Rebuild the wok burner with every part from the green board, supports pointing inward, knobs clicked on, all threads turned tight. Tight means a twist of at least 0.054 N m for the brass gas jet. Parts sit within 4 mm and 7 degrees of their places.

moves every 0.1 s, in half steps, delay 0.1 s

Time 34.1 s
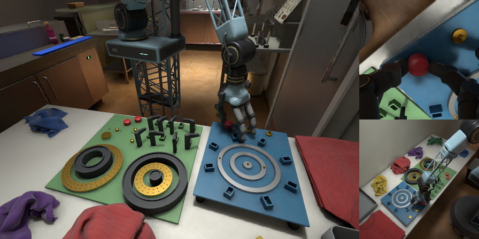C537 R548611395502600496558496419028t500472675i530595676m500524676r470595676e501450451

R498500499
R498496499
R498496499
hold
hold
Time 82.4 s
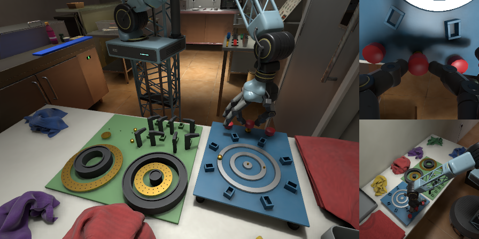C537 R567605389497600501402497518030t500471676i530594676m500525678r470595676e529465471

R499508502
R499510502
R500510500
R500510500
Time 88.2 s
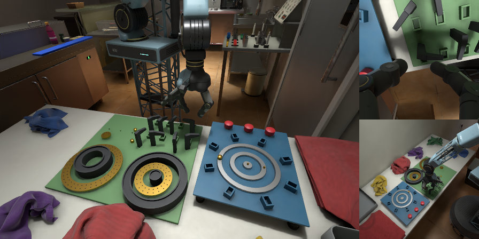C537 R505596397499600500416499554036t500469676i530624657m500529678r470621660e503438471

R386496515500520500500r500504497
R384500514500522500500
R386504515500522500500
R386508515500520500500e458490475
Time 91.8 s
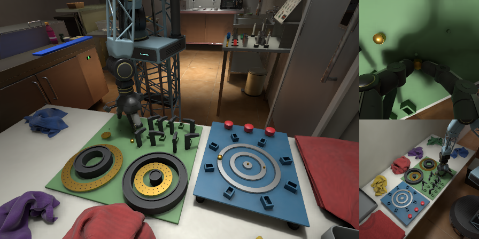C537 R445624406500600499442501582010t500480675i530614665m500514677r470614666e465444435

R503462499i500492505r500492505
R510440496502498501500t500503499i500492505m500495498
R532426485500494500500i500493504m500496498r500499500e540458566
R554424472500492500500t500502500i500496502m500497499r500499500e530456566
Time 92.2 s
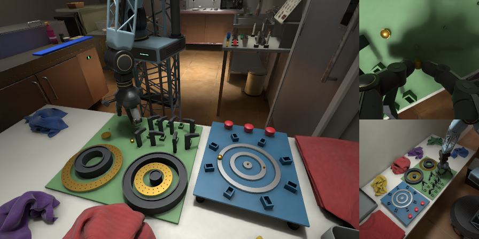C537 R448613405501600500441501581010t500481675i530604671m500514678r470607671e472438444

R573434458500488500500i500499500m500495498e538470556
R586450453502486501500t500503499m500494498r500497502e555490546
R596468450502486501500t500505498i500498501m500493497r500495503
R598478449500486500500i500496503m500492497r500494503
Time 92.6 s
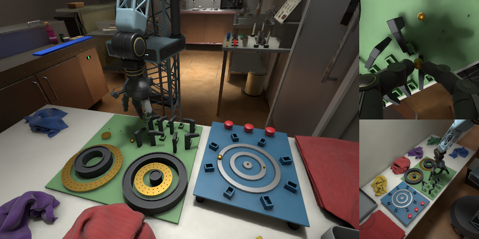C537 R464602396500600500434500575010t500480675i530603672m500514677r470604672e481435454

R596484448500484500500i500495503m500493498
R599490447500484500500t500503499i500497502m500494498r500497501
R599494447498484499500t500502500i500502499m500497499r500502499
R599496447498484499500i500506497r500506497
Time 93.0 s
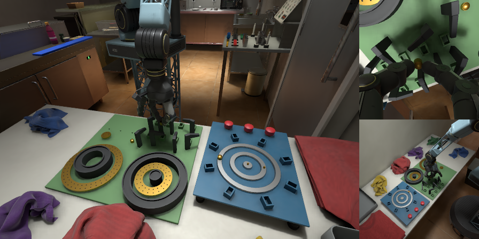C537 R484600385500600501426499568011t500480675i530599674m500514678r470599674e492440456

R599498447499484497500t500502499i500507496r500507496
R599502447499484497500i500506496r500506497
R597506446498486499500t500503499i500504498m500496499
R598506449498486499500t500502499i500502499r500501499
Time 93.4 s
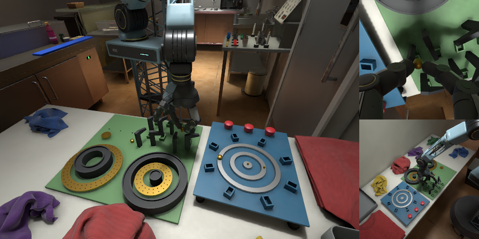C537 R504600374500600500419500559011t500480675i530607670m500515678r470608670e501448454

R600508450500484500500t500503499m500495498
R597510446501484498500i500498501m500494498r500498501
R597512446499484497500i500497502m500495498r500498501
R596512448499484497500
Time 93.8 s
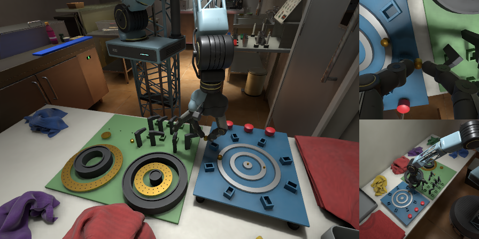C537 R525602363500600501413499550011t500480675i530606670m500514678r470606671e509459450

R598512449498484499500i500497501r500498501
R599514447498486499500m500495498
R598516449499486497500t500504499i500498501m500494498r500497502
R594516449499486497500t500505498i500497502m500493497r500495503
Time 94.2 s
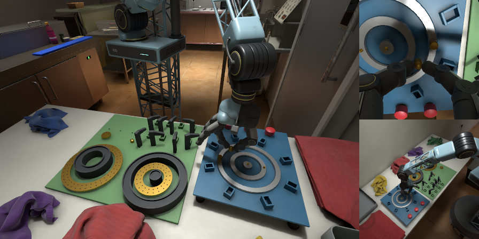C537 R545605352499600501408499540010t500480675i530603672m500514678r470604672e515473445

R583514454499486497500i500495503m500492496r500494503
R574514461499488497500t500505498i500494503m500491496r500494503
R558512467499490497500t500506498i500495502
R545510475499492497500r500497502
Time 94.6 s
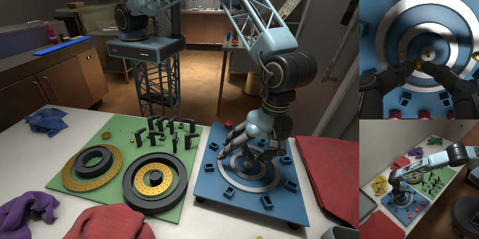C537 R561608344499600501405499532010t500481675i530597675m500514677r470597675e518488439

R528506483i500498501r500498501
R516502491t500505499m500493498
R506498496498500499500t500502499i500502499m500496499r500502499
Ri500507497m500497499r500507496
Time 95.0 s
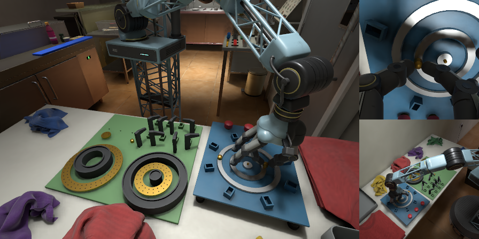C537 R565608341500600501405500530010t500481675i530596676m500514678r470595676e519493437

Ri500510495r500510495
Ri500509495r500509495
R499500502t500502500i500507496r500507496
R499502504
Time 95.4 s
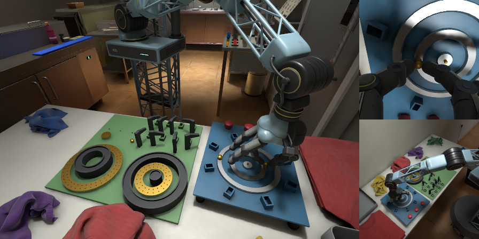C537 R565608342500600500405500530011t500480675i530606670m500515678r470606670e519493437

R499506504e505500509
R499508504
R499510502t500503499i500501499m500496499r500502499
R499510502
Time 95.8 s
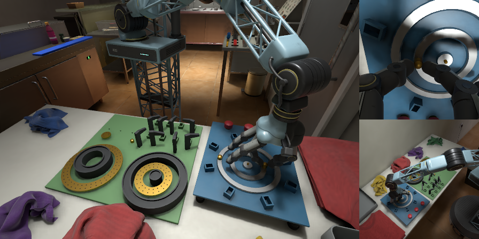C537 R565610342500600500405500530011t500480676i530608669m500514678r470608669e520494438

R500508500
R500504500
hold
Rt500504499i500499501m500494498r500498501
Ri500496502m500493498r500496503
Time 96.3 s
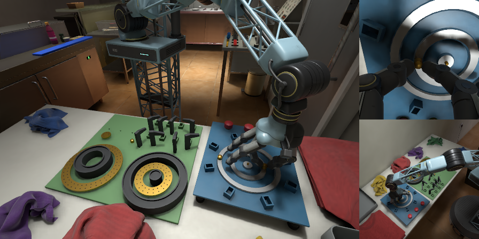C537 R565611342500600500405500530010t500481676i530609669m500514678r470609669e520494437

R499504502m500495498r500496502
R499502502t500501500i500499500m500498500r500501500
Rt500499500i500503498m500501500r500503498
hold
Rt500499500m500501500
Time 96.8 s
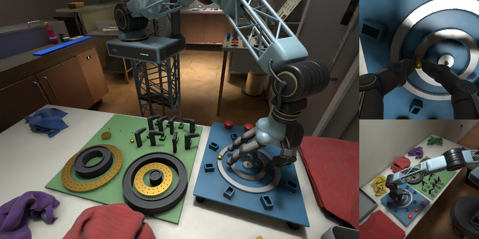C537 R565611342500600500405500530012t500480676i530607669m500515678r470609669e520494437

Rt500498500m500501500
Rt500497500i500501500m500503500
Rt500497500
Ri500503498m500503500r500503498
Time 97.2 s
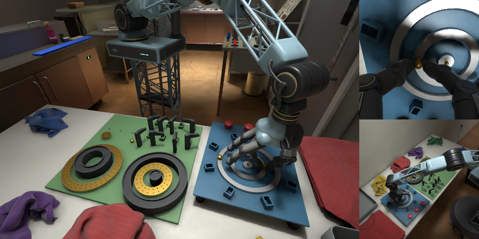C537 R565611342500600500405500530016t500478676i530609668m500517678r470609669e520494437

Rt500500499i500509494m500503500r500509494
R498500499t500501500i500511492m500502500r500511492
R489502500i500510493r500510492
R478504500498500499500i500507494
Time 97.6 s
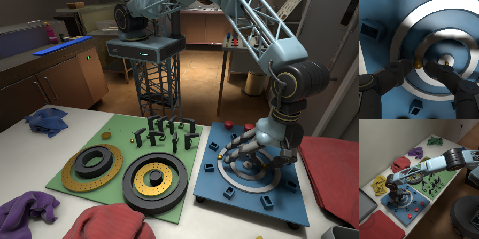C537 R565611342500600500405500530020t500477676i530618662m500520678r470619662e520494437

R477502488r500504496
R481502473i500502498r500502498
R506504468500500500500t500505499
R534502479t500506498
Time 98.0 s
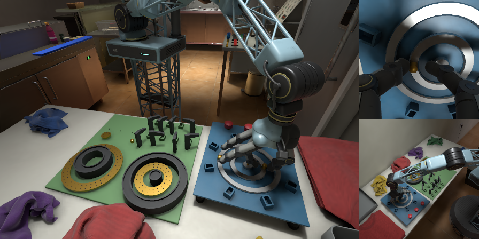C537 R562612339500600500405500530022t500474677i530623658m500520678r470624658e518496435

R538498507t500503499
R522500526t500501500i500501500
R514500536
R512500539t500498501m500496499
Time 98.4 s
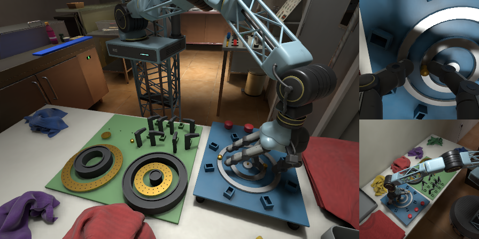C537 R567612340500600499405500530022t500479676i530625657m500524679r470624657e520497437

R490498535t500499500m500494498
R463498522m500494498
R458500498m500497499
R476498473m500500501
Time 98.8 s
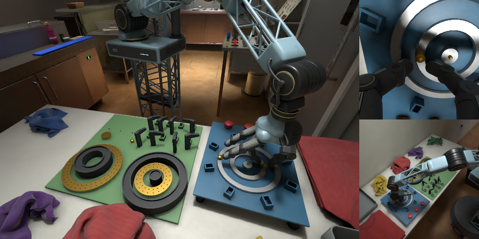C537 R564612346501600499405501530018t500478676i530625657m500519677r470624657e520490440

R483500461m500501501
R483500457t500503499
R505500465t500505499
R532500478t500506499
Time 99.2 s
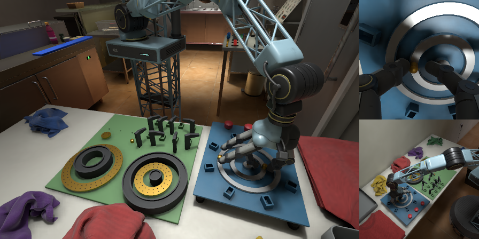C537 R562612339501600500404501530022t500475676i530625657m500520678r470624657e518496435

R539502505t500503500
R524500527t500501500r500501499
R517498539t500498500m500497499
R512498539
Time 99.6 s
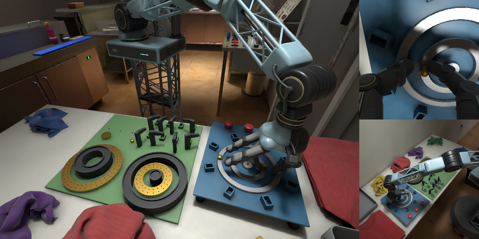C537 R567612340500600500405500530021t500479676i530625657m500524679r470624657e520497437

R488498534m500494498
R463498522m500494498
R460500499m500497499
R476498473m500500501
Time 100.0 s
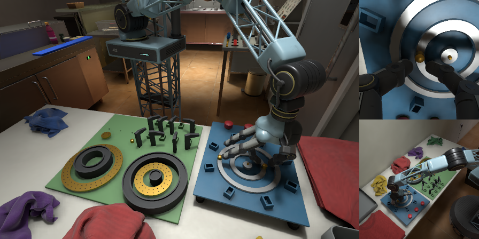C537 R564612346501600499405501530018t500478676i530625657m500519677r470625657e520489439

R483502461m500501501e491530475
R484502459e491534475
R507500466t500505499e496542479
R532500478t500506499
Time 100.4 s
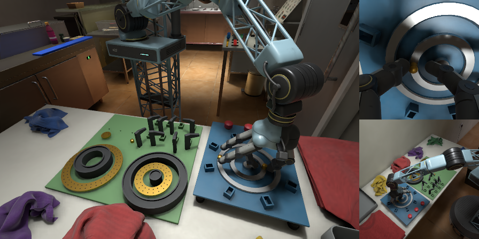C537 R562612339501600500404501530022t500474676i530625657m500520678r470625657e518496435

R539500505
R523500529t500501500
R517498539t500499500
R513500542m500496498
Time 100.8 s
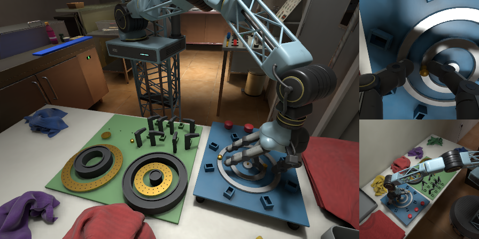C537 R567612340500600499405500530021t500479676i530625657m500524679r470625657e520497437

R490500535m500495498
R463498522m500495498
R460498497m500497499
R476498473m500500501
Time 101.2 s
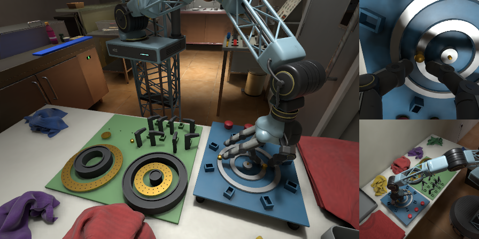C537 R564612346501600499405501530018t500478676i530625657m500519678r470625657e520490440

R483502461m500501501
R484502459
R505500465t500505499
R532500478t500506499
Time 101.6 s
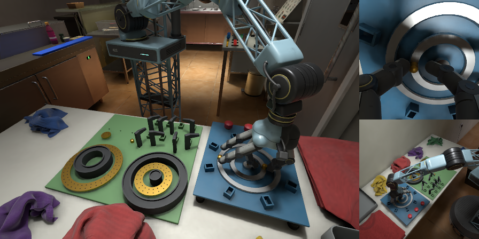C537 R562612339501600500404501530022t500475676i530625657m500520678r470625657e518496435

R539500505t500503500
R524498527t500501500
R515498538t500498500m500497499
R512500539m500495498
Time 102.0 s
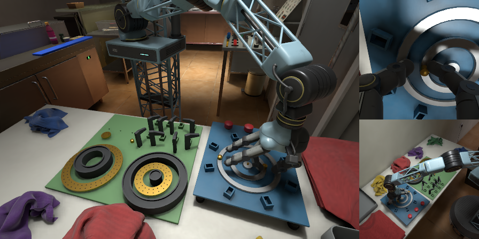C537 R567612340500600499405500530022t500479676i530625657m500524679r470625657e520496437

R488500534m500494498
R463498522m500494498
R460498499m500497499
R476498473m500501500
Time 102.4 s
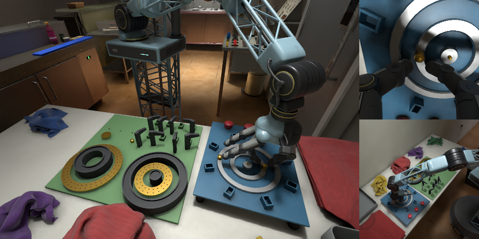C537 R564612346501600499405501530018t500478675i530625657m500519677r470625657e520490440

R485502462
R483502457
R507500466t500505499
R531500476t500506499
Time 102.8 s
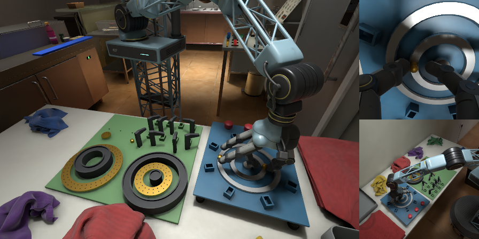C537 R561612339501600500404501530022t500475676i530625657m500520678r470625657e517496434

R539500490t500503500
Rt500501500
Rm500497499
Rt500498500m500494499
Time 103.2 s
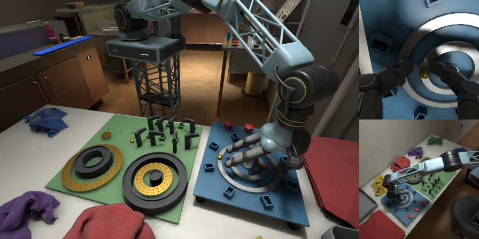C537 R566612337500600500405500530023t500479676i530625657m500525679r470625657e518501433

R501502503m500493499
R505502515m500492499
R510502530m500492498
R514502540m500493498e522474530
